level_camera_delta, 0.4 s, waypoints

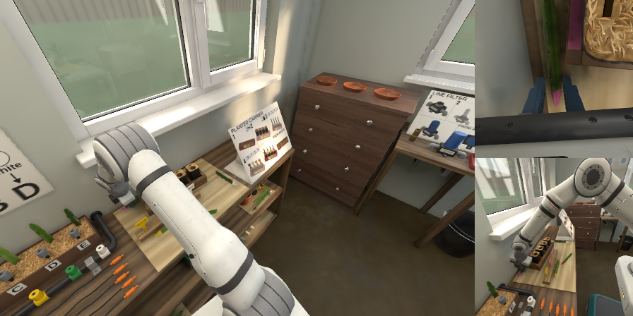R -474 696 539, -14 96 26, 72 28 -64, 24. Camera 730, 0 64 77, 100 0 0

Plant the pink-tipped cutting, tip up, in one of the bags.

R499504501500500500476
